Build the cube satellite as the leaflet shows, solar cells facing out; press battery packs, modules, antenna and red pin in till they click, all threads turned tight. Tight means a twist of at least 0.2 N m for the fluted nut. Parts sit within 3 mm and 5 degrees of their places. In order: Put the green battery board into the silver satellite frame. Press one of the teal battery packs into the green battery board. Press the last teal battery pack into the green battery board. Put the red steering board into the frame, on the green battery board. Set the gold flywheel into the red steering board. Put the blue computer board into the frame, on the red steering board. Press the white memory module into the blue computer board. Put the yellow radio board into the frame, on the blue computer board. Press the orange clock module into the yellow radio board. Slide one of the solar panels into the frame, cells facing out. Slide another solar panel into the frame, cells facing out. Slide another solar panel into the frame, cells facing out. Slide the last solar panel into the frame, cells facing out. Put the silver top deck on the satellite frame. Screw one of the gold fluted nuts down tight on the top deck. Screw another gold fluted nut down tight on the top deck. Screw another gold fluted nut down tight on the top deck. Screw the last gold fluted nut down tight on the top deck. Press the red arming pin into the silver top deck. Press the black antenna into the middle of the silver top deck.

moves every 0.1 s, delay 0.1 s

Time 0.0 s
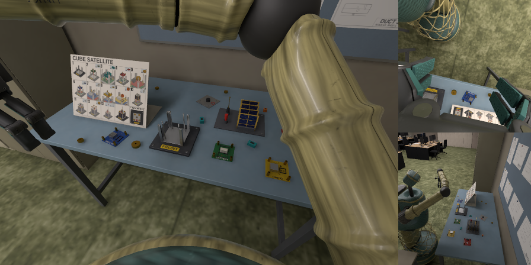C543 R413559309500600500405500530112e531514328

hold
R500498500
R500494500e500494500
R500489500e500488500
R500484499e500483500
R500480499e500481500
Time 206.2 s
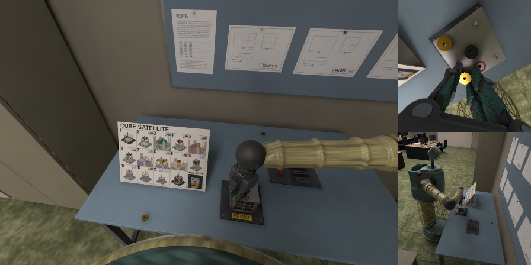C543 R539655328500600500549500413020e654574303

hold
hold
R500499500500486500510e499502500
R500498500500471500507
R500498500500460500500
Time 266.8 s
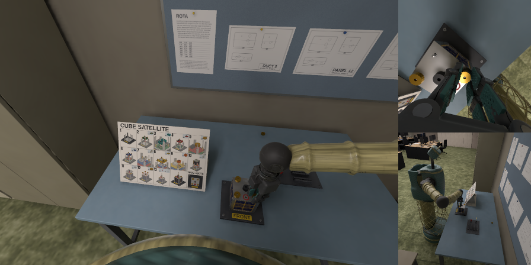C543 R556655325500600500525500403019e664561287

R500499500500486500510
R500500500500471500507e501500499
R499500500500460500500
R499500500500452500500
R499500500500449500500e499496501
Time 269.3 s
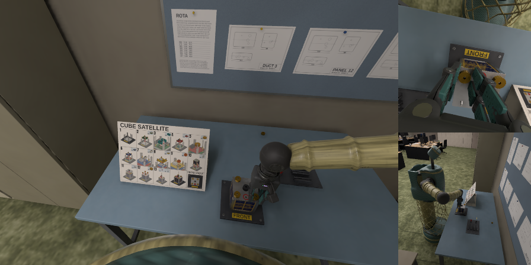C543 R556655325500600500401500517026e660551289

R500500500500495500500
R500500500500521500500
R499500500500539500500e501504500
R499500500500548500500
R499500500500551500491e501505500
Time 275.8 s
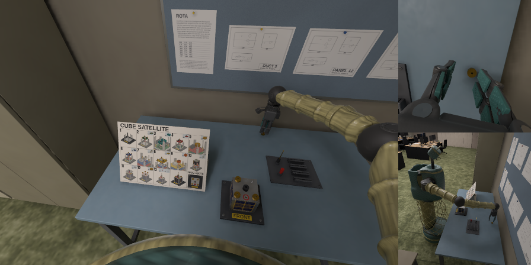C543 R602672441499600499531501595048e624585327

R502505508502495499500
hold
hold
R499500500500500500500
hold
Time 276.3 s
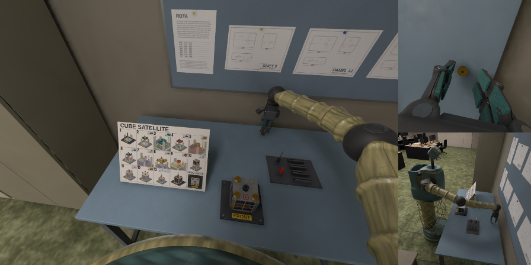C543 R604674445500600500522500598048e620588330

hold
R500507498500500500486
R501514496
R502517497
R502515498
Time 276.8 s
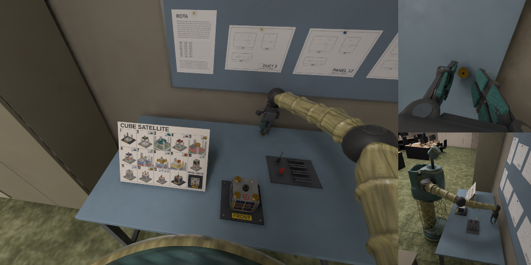C543 R604678445500600500522500598034e620590330

R500513499
R500510499
hold
R500501500
R499500500500500499478
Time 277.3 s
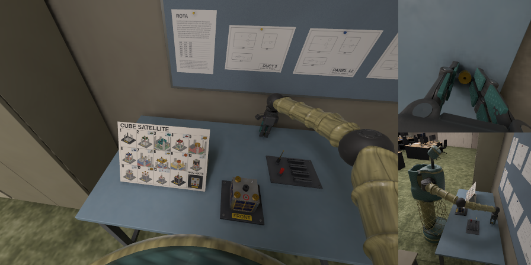C543 R605684444500600500522500598034e619593329

R499500500
hold
hold
hold
R500499500500500500492
hold
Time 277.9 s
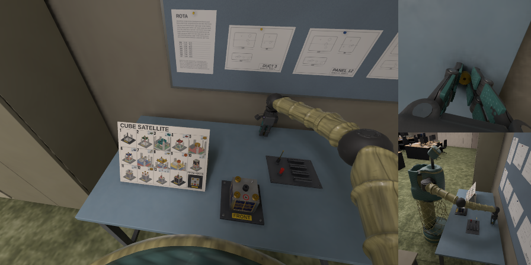C543 R604684444501600500522500598019e619593330

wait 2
R498489496500498500500
R495478490500494500500
R490473477500485500500
R484475464500476501500
R480480457500471501500e538484474
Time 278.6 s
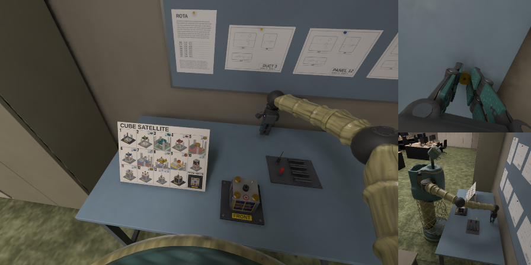C543 R602676439501600501510499599019e627587326

R479483454499469501500
R479485453498469500500
R478486453498468500500
R477487453499468500500
R478486453499468501500
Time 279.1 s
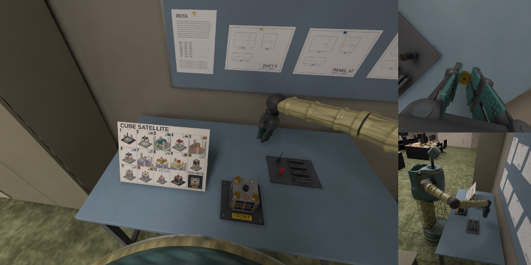C543 R592668417501600501460499592019e645578312

R478487453499468501500
R478487454499468500500e516493482
R478487453498468500500e514495483
R478487453499468500500
R478486453499468500500
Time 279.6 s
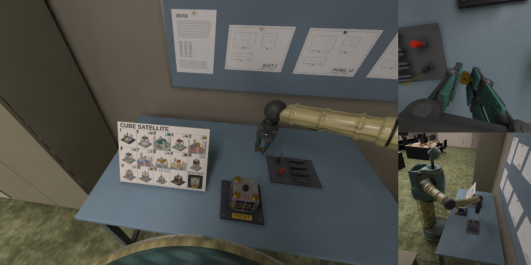C543 R578660388500600501411500546019e655571301

R478486453499468500500
R477487453499467500500e509493488
R478487454498468500500e509495489
R478488454499469500500e506494491
R478490455499470500500e503494494
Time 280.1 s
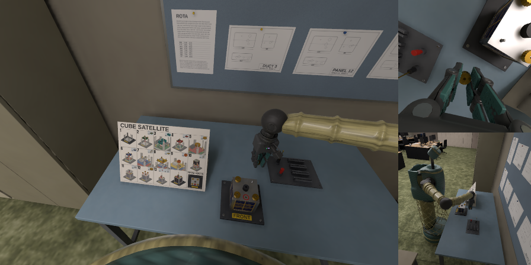C543 R566653362500600501401500487019e660568293

R481492462499474500500e502495496
R486494471499479500500e502497497
R491499481499486500500
R494503489499493501500
R497505495499497501500
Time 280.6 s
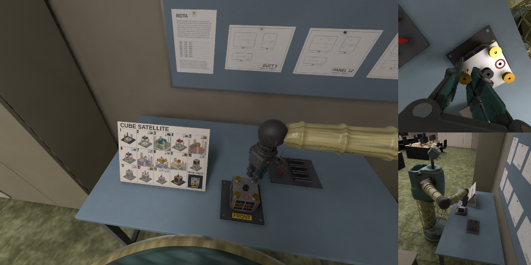C543 R558649344500600501416501446019e662565291

R499504499
hold
hold
R499500500
hold
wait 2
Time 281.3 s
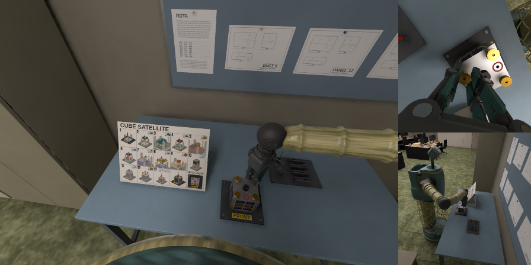C543 R557651343499600500417500444019e662566291

R500503500500500499500
R501507500
R501507500
R500505500
R499505500
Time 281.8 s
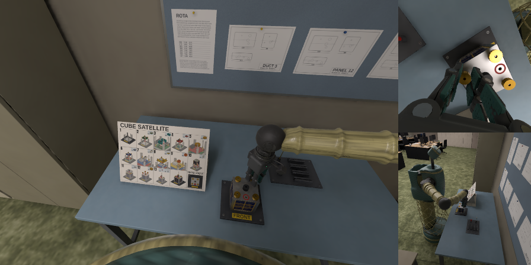C543 R558654343500600500417500444019e662567291

R499506500500502500500
R500504500500513500500
R500501500500527500500e500504500
R500501500500540500500
R500501500500548500500e500504500
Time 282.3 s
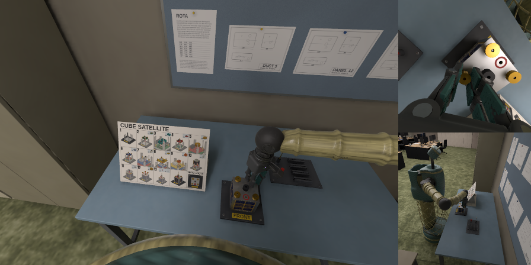C543 R557655343500600500404500470019e662568292

R500501500500550500500
R500501500500551500500e501506499
R500500500500552500500
R500500500500551500500
R500500500500551500500e501505499
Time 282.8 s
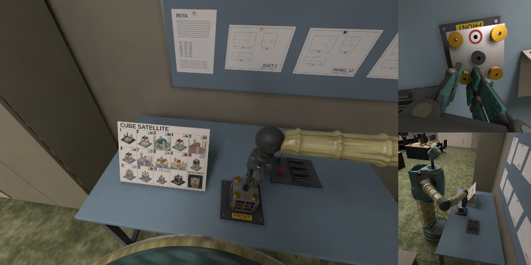C543 R557655343500600500416500554019e662570291

R500500500500551500500
R500500500500551500500
R500500500500551500500e501504499
R500500500500551500500
R500500500500551500500e501505499
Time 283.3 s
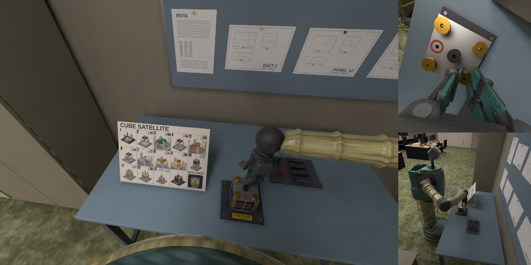C543 R557655343500600500498500600019e662572291

R500500500500552500500
R500500500500551500500e501506499
R500500500500551500500
R500500500500550500500
R500500500500551500500e501505499
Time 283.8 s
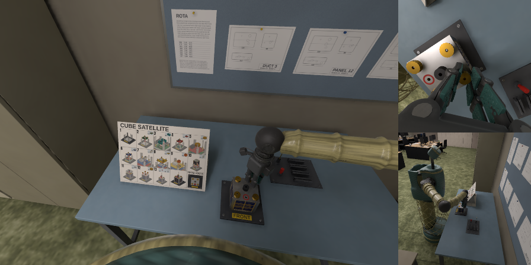C543 R557655343500600500582500557019e663574291

R500500500500552500500
R500500500500551500500
R500500500500551500500e501504499
R500500500500549500500
R500500500500543500500e501504499
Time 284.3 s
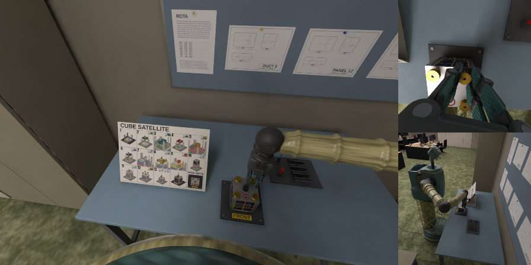C543 R557656343500600500593500464019e663576291

R500500500500533500500
R500500500500520500500
hold
hold
hold
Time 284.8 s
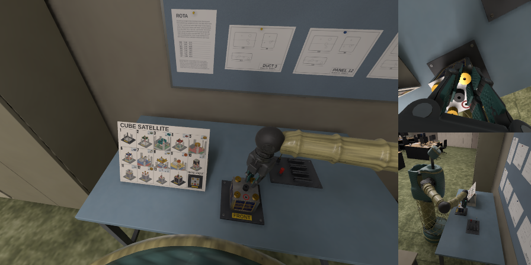C543 R557655343500600500563500423019e663577290

R500497500500486500510
R500495500500471500507e501497499
R500494500500459500500e502498498
R499497499500452500500e500497500
R499499500500449500500
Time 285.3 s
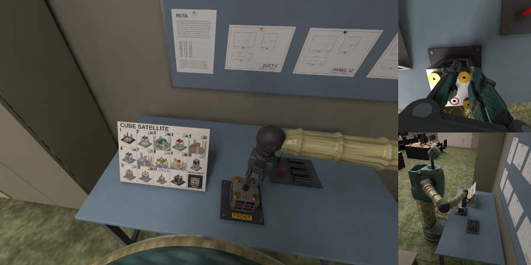C543 R558653343500600500592500461026e663575290

R499499501500449500500
R499501499500449500500e500499500
R500500499500449500500
R500500500500449500500
R499500500500448500500e501496500
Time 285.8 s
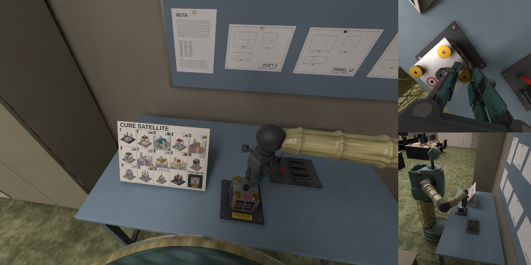C543 R557653343500600500584500554026e663573291

R499499500500449500500
R500499500500450500500e500498500
R500500500500449500500
R500500500500449500500e500498500
R500500500500449500500
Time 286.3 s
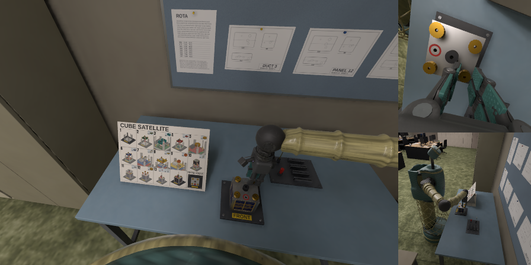C543 R557654343500600500511500599026e662572291

R500501499500449500500e498499501
R500500500500449500500
R499500500500449500500
R499499500500449500500e499497501
R499499500500449500500
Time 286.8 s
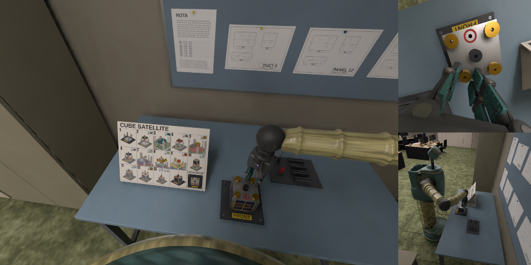C543 R557653343500600500417500556026e662569291

R500500500500449500500e499499501
R500501500500449500500
R500503499500451500500
R500504499501457500500e499501500
R499502500501469500485e500503500
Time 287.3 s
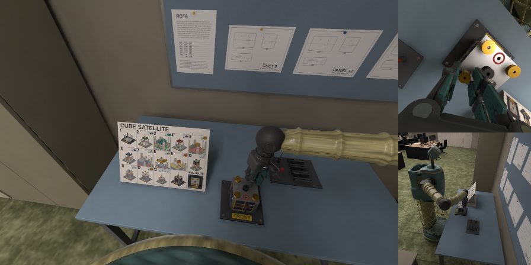C543 R558655343500600500406500466026e662568291

R499502500500495500500
R500500500500521500500
R500501500500539500500e501503499
R500501500500548500500
R500501500499550500500e501504500
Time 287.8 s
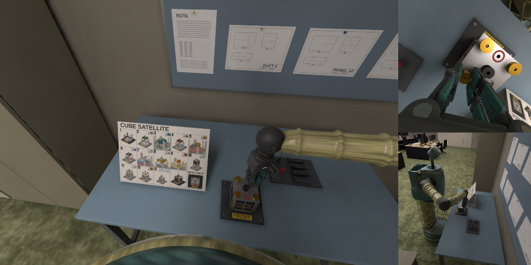C543 R557655343500600500401500489020e662569291

R500500500499551500500
R500500500500552500500e501505499
R500500500500551500500
R500500500500551500500e500503500
R500500500500551500500
